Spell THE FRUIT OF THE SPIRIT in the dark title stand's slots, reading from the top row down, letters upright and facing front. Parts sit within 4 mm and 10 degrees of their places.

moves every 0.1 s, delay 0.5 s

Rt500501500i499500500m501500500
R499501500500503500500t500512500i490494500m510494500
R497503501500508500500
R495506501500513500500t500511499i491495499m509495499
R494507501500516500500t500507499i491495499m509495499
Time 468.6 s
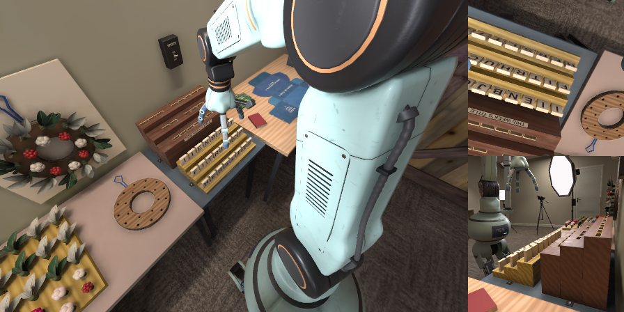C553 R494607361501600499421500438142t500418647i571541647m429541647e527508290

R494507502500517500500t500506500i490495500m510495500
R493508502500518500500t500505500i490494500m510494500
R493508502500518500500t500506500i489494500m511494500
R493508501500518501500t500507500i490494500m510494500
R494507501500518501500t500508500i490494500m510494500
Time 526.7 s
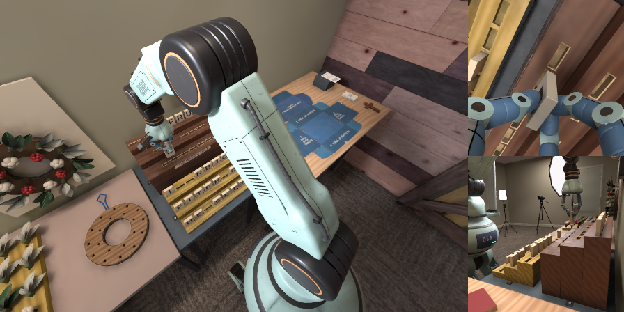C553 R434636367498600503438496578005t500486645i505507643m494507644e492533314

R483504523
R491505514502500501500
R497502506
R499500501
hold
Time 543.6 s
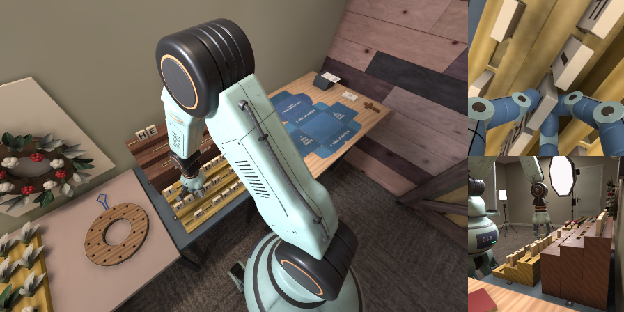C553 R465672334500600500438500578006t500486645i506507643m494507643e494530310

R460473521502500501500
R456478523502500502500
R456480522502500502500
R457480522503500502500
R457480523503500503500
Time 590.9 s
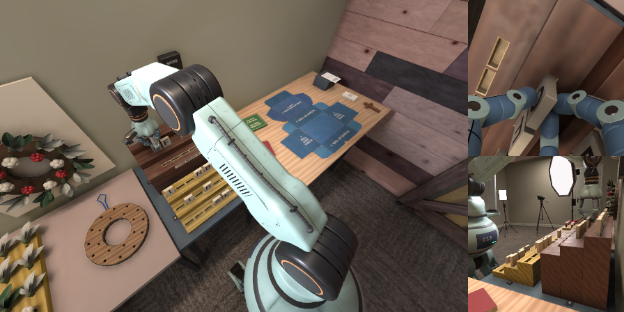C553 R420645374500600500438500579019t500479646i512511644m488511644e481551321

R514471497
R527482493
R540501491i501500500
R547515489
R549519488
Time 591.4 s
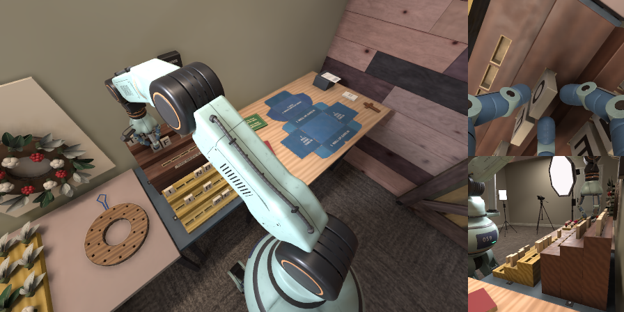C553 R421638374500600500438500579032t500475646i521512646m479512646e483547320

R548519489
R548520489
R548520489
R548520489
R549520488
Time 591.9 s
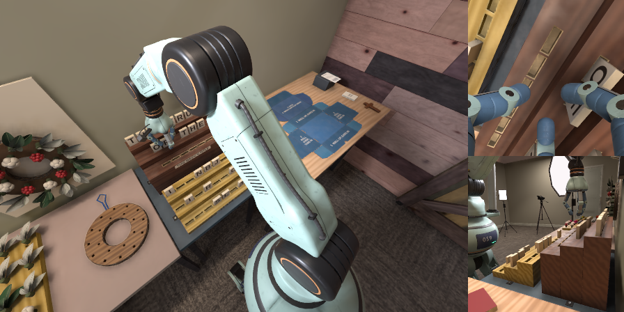C553 R442639368500600500438500579034t500475646i522512647m479512646e495532315

R548520488
R549520489
R548519489
R548519489
R548520489
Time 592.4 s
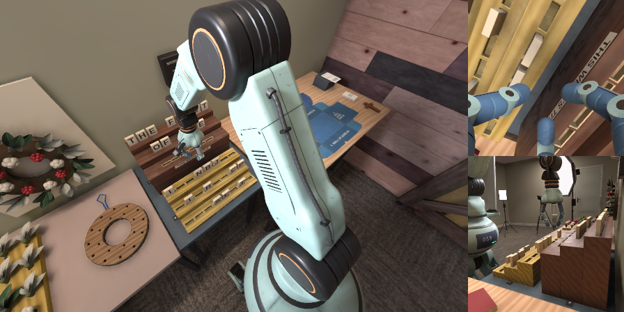C553 R469650362499600500438500579034t500475646i522512647m479512646e506525313

R546521489
R540521490
R531522491
R520521492501500499500
R510517494
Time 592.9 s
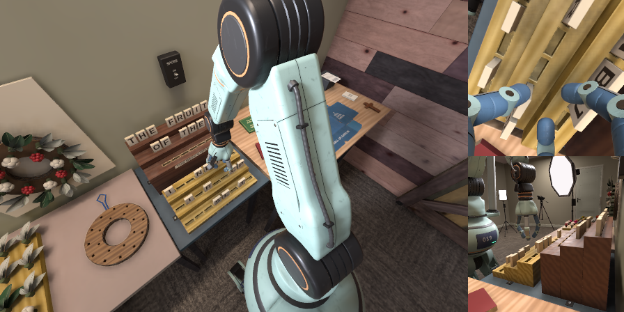C553 R496661355499600500438500579034t500475646i522512647m479512646e514523316

R504508498
hold
hold
hold
R499508499
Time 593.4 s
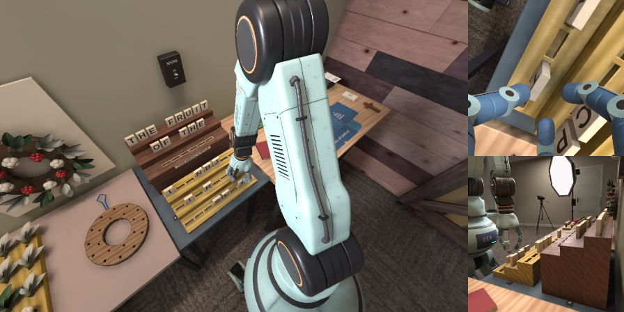C553 R511672350500600500438500579034t500475646i522512647m479512646e517527323

R500517499
R500520500
R500517500
R500510499
hold
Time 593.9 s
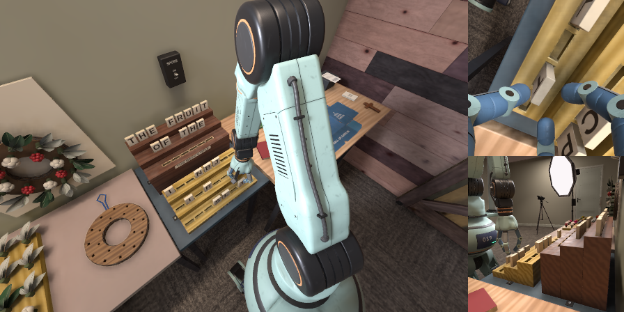C553 R511674350500600500438500579034t500475646i522512647m479512646e517528324

hold
Rt500505500i495497500m505498500
Rt500511500i490494500m510494500
Rt500511500i489494500
Rt500504500i498499499m502499499
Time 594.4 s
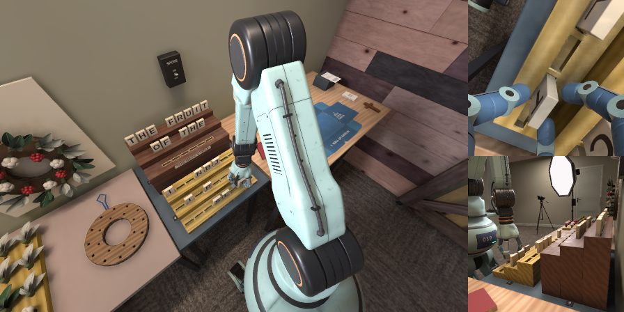C553 R511681350500600500438500579034t500475646i522512647m479512646e515534330

Rt500507496i489494493m511494494
Rt500518490i477486484m523486484
Rt500526483i468481473m532481474
Ri472482476
R500499500t500526483
R500491500t500526484
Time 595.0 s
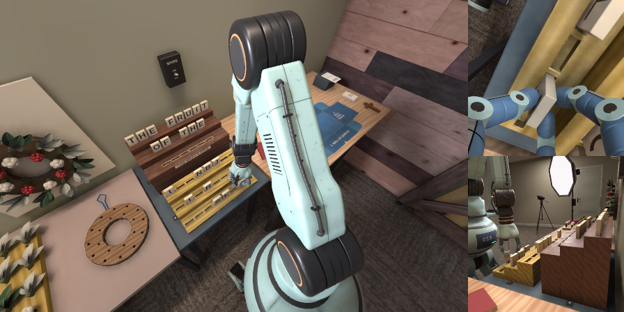C553 R511681350500600500438500579017t500483647i514508647m486509646e515534329

R500481500
R499471501
R497464503
R492460510
R485461518
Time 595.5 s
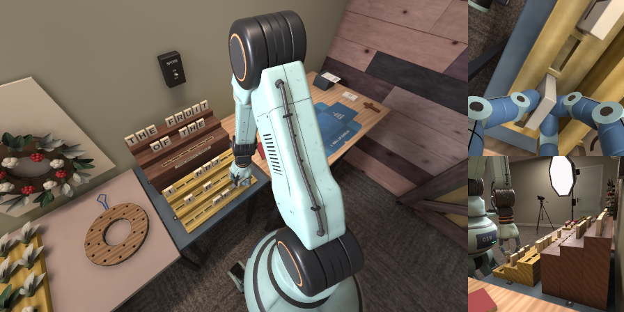C553 R511680349500600500438500579005t500486645i505507642m494507643e516532328

R479467524499500500500
R475472530
R472478534
R471484534
R470486536
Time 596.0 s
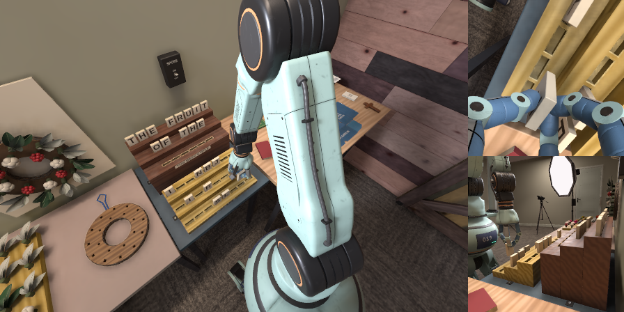C553 R508662353500600501438499579005t500486645i505507642m494507643e519520315

R470488536
R470490536
R470492535
R471496533
R475500529
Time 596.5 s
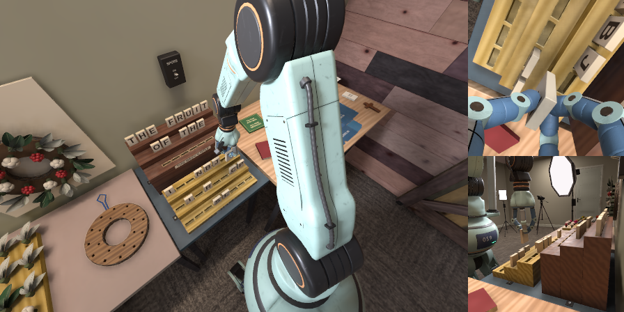C553 R494649370500600500438501579005t500486645i505507642m494507643e516523317

R483505522
R488508515
R494506507
hold
hold
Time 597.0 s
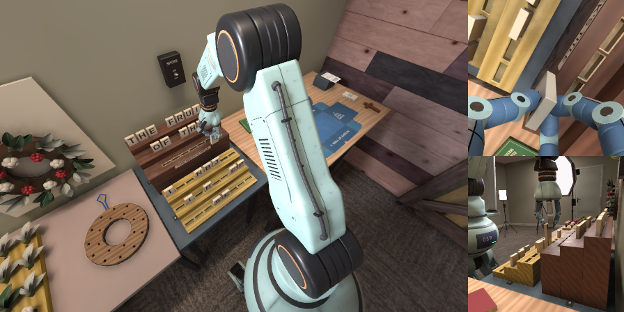C553 R478645390501600499438501579005t500486645i505507642m494507643e509534327

hold
hold
R500502500501500499500
R499503500502500498500
R499505500
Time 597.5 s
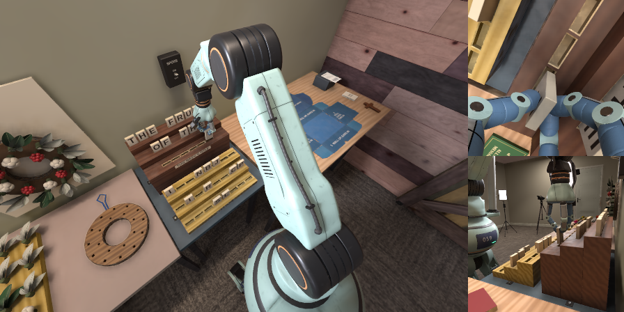C553 R474647395500600500438500579005t500486645i505507642m494507643e507538330

R500506500
R501506500
R501505500
R500505500
R500506500
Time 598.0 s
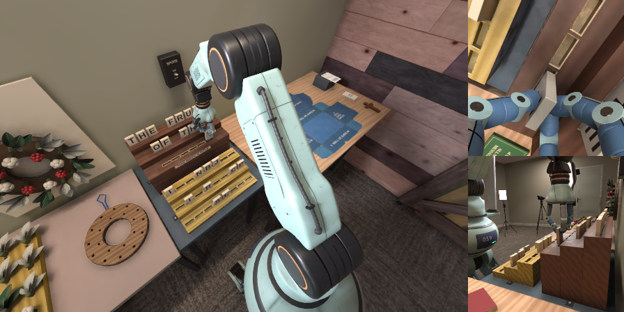C553 R474648395502600502438500579005t500486645i505507642m494507643e506538330

R500506500
R500504500
R500502500
hold
hold
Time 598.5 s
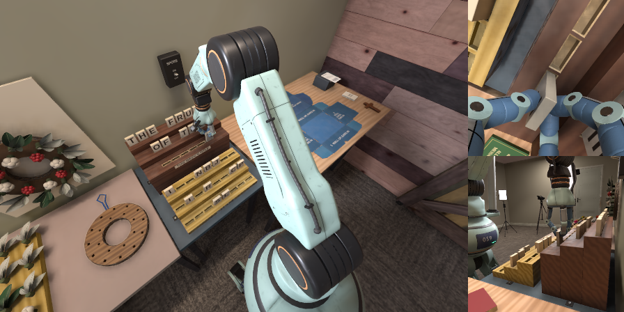C553 R474651395502600502438500579005t500486645i505507642m494507643e506540331

Rt500521488i480485483m520485483
Rt500508496i492494494m508494494
Rt500499500i501500500m499500500
Rt500497500i502501500m498501500
Rt500496500i503502500m497502500
hold
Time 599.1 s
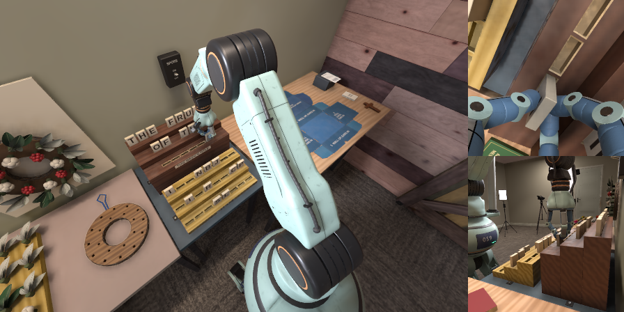C553 R474653395502600502438500579005t500486645i505507642m494507643e505540331

hold
Ri505502501m495502501
R500499500t500496501i510503503m491503503
R500488500t500495501i511503503m490503503
R499475500m492502502
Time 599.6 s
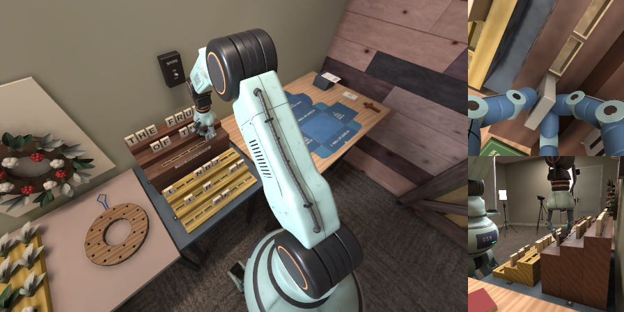C553 R474653395502600502438500579012t500481645i508509643m491509643e505540331

R496473490i505501501m495501501
R492478477i503501501m497501501
R489488464
R487500455
R486507452t500499500m499500500
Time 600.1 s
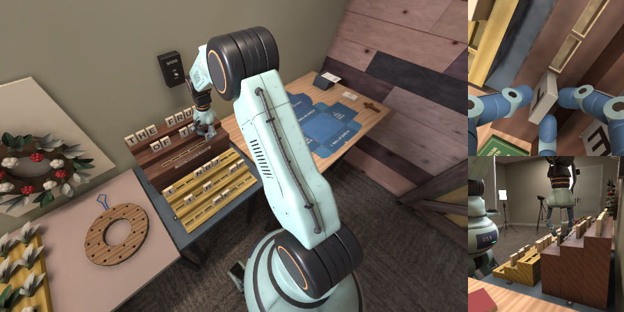C553 R474647395502600502438500579029t500476646i519512646m482512646e506538329

R486511452499500501500
R487512452
R487512452
R486513453
R486514453498500501500
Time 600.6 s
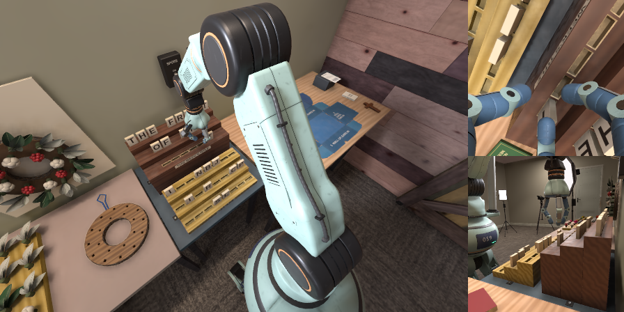C553 R467643376502600502438499579033t500476646i521513646m479513647e505528317

R487515453
R489518453
R492521460
R494523466
R497522476
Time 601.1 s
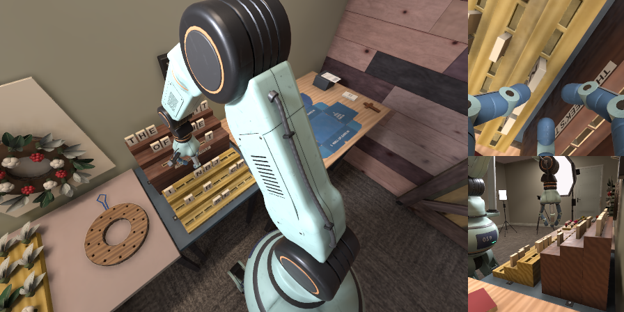C553 R460650349501600501438500579034t500475646i521513646m478512646e502523308

R500520485
R501512493499500501500
R501504498
hold
hold
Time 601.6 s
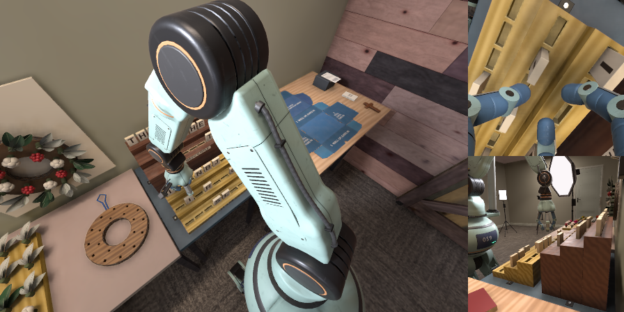C553 R456661329501600501438500579034t500475646i521513646m478512646e494525303

R500509500
R500518500
R500520500
R500517500
R501510500
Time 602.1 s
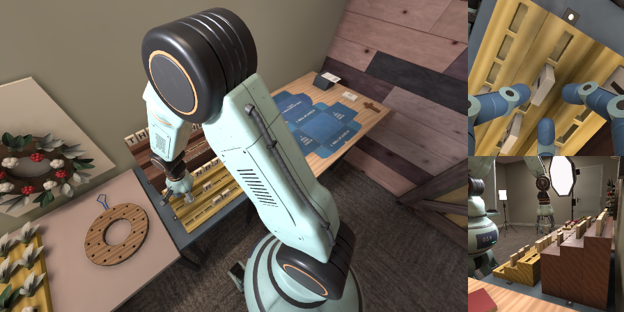C553 R456664327500600500438500579034t500475646i521513646m478512646e493527304

R500503500
hold
Rt500505500i495497500m505497500
Rt500511500i490494500m510494500
Rt500511500i490494500m510494500
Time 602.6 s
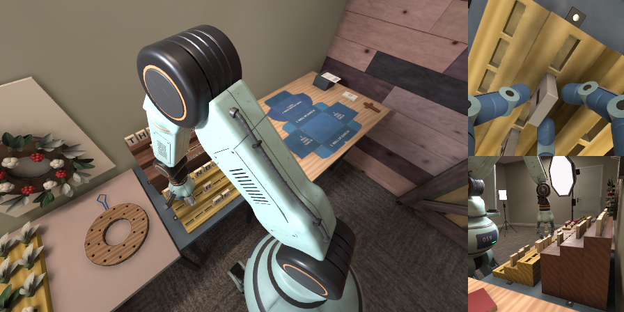C553 R456673327500600500438500579034t500475646i521513646m478512646e488532307

Rt500504500i498498499m502499499
Rt500507496i489493494m511494494
Rt500518490i477486484m523486484
Rt500526483i468481474m532481474
Rt500526483i474482477m526482478
R500498500t500527483i475482477m525482477
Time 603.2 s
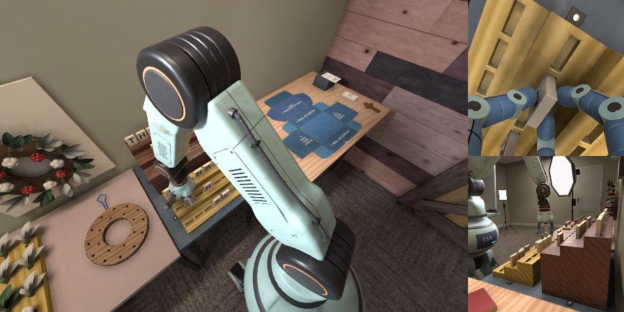C553 R456673327500600500438500579016t500484647i514508647m486508647e488532307

R500491500t500526484
R500481500
R501470502
R501463505
R503461515
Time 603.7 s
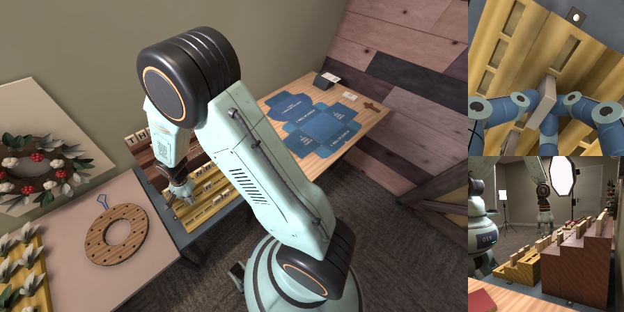C553 R456673327500600500438500579005t500486645i506507643m495507643e488532307

R505464525
R507471536
R509479543
R509487547
R510493548
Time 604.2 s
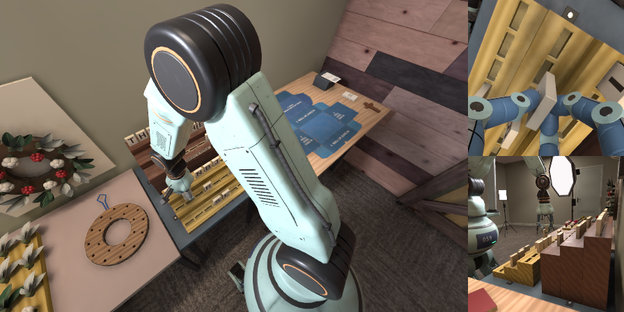C553 R456659329499600500438500579005t500486645i505507643m495507643e498522302

R510496549
R509496548
R508497549
R508499548
R505501544
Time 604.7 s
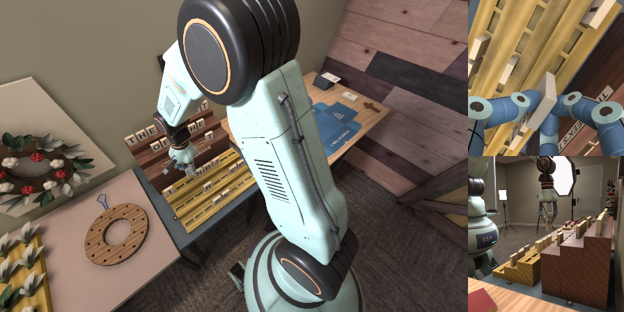C553 R461646350499600499438500579005t500486645i505507643m495507643e504522308

R502503538
R499505528
R497506520
R498504510
R499501503501500500500
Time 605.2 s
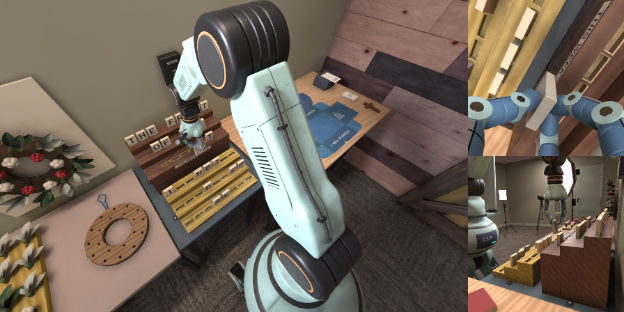C553 R466645377500600499438500579005t500486645i505507643m495507643e504531321

hold
R500500499
R500501499
R500503500
R500505500
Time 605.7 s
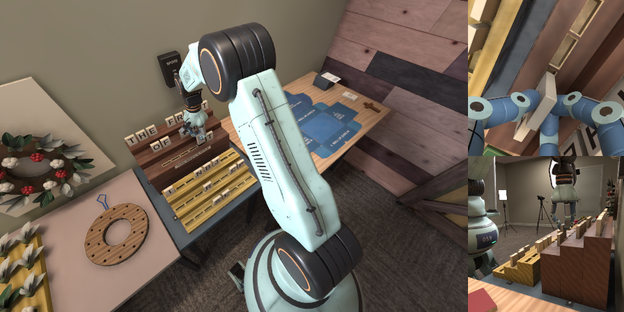C553 R465647388500600499438500579005t500486645i505507643m495507643e503537326

R500505500499501501500
R500505500
R501505500500500500500
R500506500
R500506500
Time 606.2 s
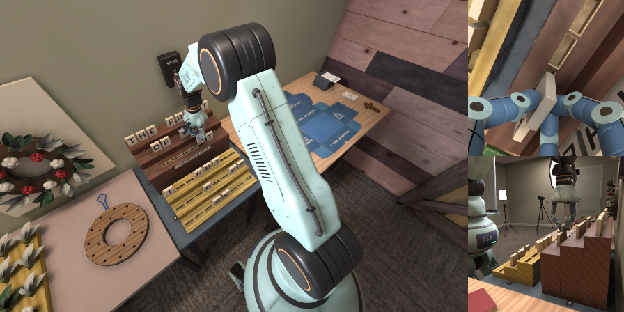C553 R465648388500600500438500579005t500486645i505507643m495507643e503537327

R500505500
R500505499
R500505499
hold
hold
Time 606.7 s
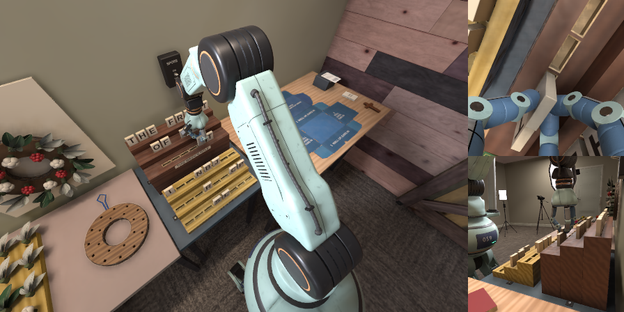C553 R465651388499600499439500579005t500486645i505507643m495507643e503539328

Rt500521488i479485483m520485483
Rt500508496i491494494m508494494
Rt500499500i501500500m499500500
Rt500497500i502501500m498501500
Rt500496500i504502500m497502500
